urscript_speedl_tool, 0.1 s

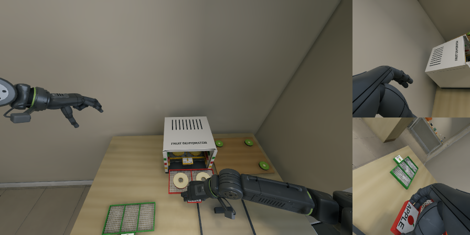R 74 599 168, 0 99 14, -100 0 -1, 52, tips 12 6 104, 19 71 105, 5 71 105, -9 36 47, -18 35 43. L -311 296 334, 15 98 15, -68 21 -70, 77, tips 13 6 104, 20 -84 105, 5 -84 105, -8 -33 55, -18 -33 50. Base. Camera 718, 0 67 74, 100 0 0

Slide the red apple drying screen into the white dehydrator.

speedl(in_tool([-0.041, 0.004, 0.009, 0.00, 0.00, 0.00]), a=5) # right
rq_move(137) # right
set_thumb([0.000, 0.000, 0.000]) # right
set_index([0.000, 0.000, 0.000]) # right
set_middle([0.000, 0.000, 0.000]) # right
set_ring([0.000, 0.000, 0.000]) # right
set_little([0.000, 0.000, 0.000]) # right
speedl(in_tool([0.000, 0.000, 0.000, 0.00, 0.00, 0.00]), a=5) # left
rq_move(12) # left
set_thumb([0.000, 0.000, 0.000]) # left
set_index([0.000, 0.000, 0.000]) # left
set_middle([0.000, 0.000, 0.000]) # left
set_ring([0.000, 0.000, 0.000]) # left
set_little([0.000, 0.000, 0.000]) # left
set_base([0.000, 0.000, 0.00])
